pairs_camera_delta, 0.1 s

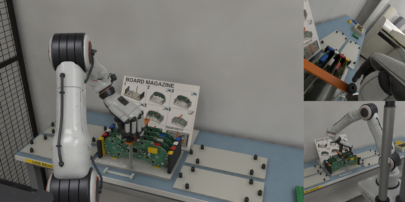R -86 142 1390, 1 90 44, 91 18 -38, 22, tips 21 36 176, 22 97 178, 9 61 105, -14 57 93, -30 55 85. Base. Camera 920, -1 -89 -45

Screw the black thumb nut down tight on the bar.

position x=-1 y=+0 z=+0 rotation rx=-0.2 ry=-22.5 rz=-12.0 grip=-1 thumb thumb_x=+0 thumb_y=+0 thumb_z=+0 index index_x=-1 index_y=-2 index_z=+0 middle middle_x=+0 middle_y=+0 middle_z=+0 ring ring_x=+0 ring_y=+0 ring_z=+0 little little_x=+0 little_y=+0 little_z=+0 | base forward=+0 left=+0 turn_left=+0.0
